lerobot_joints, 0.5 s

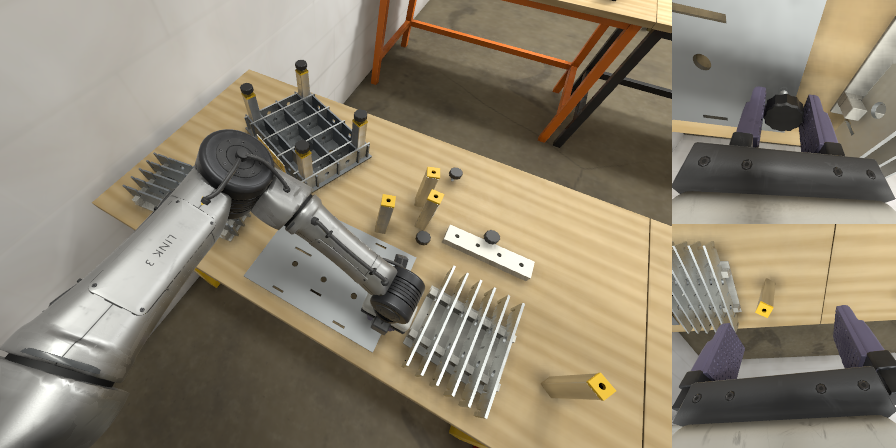R joints -32 127 15 102 119 -64 20, 480 -450 309, 0 0 -100, 0 -100 0, 94. L joints 84 10 -120 104 75 -62 93, 393 -14 41, 0 0 -100, -11 -99 0, 37. Torso joints 372. Base. Head 23 60. Camera 221 26 704, 46 19 -87, 39 -92 0
{"right_j1.pos": -32.2, "right_j2.pos": 127.2, "right_j3.pos": 15.0, "right_j4.pos": 101.5, "right_j5.pos": 118.7, "right_j6.pos": -64.2, "right_j7.pos": 20.2, "right_grip.pos": 100, "left_j1.pos": 83.6, "left_j2.pos": 9.6, "left_j3.pos": -119.7, "left_j4.pos": 103.6, "left_j5.pos": 75.1, "left_j6.pos": -62.4, "left_j7.pos": 93.2, "left_grip.pos": 39, "t1.pos": 372.0, "forward.pos": 0.0, "left.pos": 0.0, "turn_left.pos": 0.0, "pan.pos": 23.0, "tilt.pos": 60.2}

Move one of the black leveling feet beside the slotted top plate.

{"right_j1.pos": -32.2, "right_j2.pos": 127.2, "right_j3.pos": 15.0, "right_j4.pos": 101.5, "right_j5.pos": 118.7, "right_j6.pos": -64.2, "right_j7.pos": 20.3, "right_grip.pos": 100, "left_j1.pos": 87.7, "left_j2.pos": 12.9, "left_j3.pos": -116.9, "left_j4.pos": 105.8, "left_j5.pos": 79.6, "left_j6.pos": -64.7, "left_j7.pos": 89.6, "left_grip.pos": 1, "t1.pos": 372.0, "forward.pos": 0.0, "left.pos": 0.0, "turn_left.pos": 0.0, "pan.pos": 23.0, "tilt.pos": 60.2}
